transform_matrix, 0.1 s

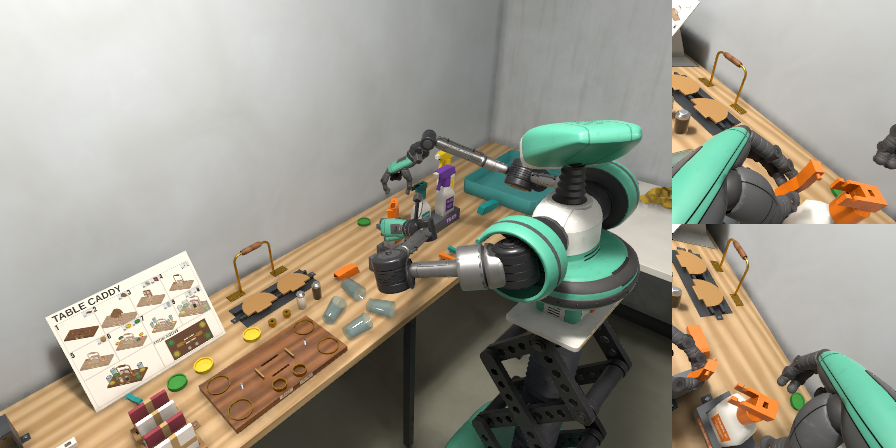R 652 -92 280, 0 0 -100, 87 50 0, 57, tips 15 11 124, 24 83 126, 6 82 125, -10 40 65, -22 39 59. L 605 8 209, 66 -60 -45, -66 -75 2, 8, tips 15 -32 124, 24 -55 126, 7 -56 126, -10 -43 56, -22 -42 51. Base. Camera -373 1062 1100, 66 -54 -52, -67 -74 -7
right matrix: -0.501 0.866 0.001 0.652 0.866 0.501 -0.003 -0.092 -0.003 -0.001 -1.000 0.280; gripper: 0.057; thumb: 0.015 0.011 0.124; index: 0.024 0.083 0.126; middle: 0.006 0.082 0.125; ring: -0.010 0.040 0.065; little: -0.022 0.039 0.059
left matrix: 0.353 -0.660 0.663 0.605 -0.282 -0.751 -0.597 0.008 0.892 0.024 -0.451 0.209; gripper: 0.008; thumb: 0.015 -0.032 0.124; index: 0.024 -0.055 0.126; middle: 0.007 -0.056 0.126; ring: -0.010 -0.043 0.056; little: -0.022 -0.042 0.051
base: 0.000 0.000 0.000

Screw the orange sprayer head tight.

right matrix: -0.500 0.866 0.001 0.652 0.866 0.500 -0.003 -0.092 -0.003 -0.001 -1.000 0.280; thumb: 0.015 0.010 0.124; middle: 0.006 0.083 0.125; ring: -0.010 0.040 0.066; little: -0.021 0.039 0.059
left matrix: 0.328 -0.615 0.717 0.619 -0.230 -0.788 -0.571 -0.013 0.916 0.022 -0.400 0.205; gripper: 0.000; thumb: 0.017 -0.050 0.118; index: 0.022 -0.046 0.123; middle: 0.006 -0.049 0.122; ring: -0.010 -0.042 0.056; little: -0.021 -0.041 0.051
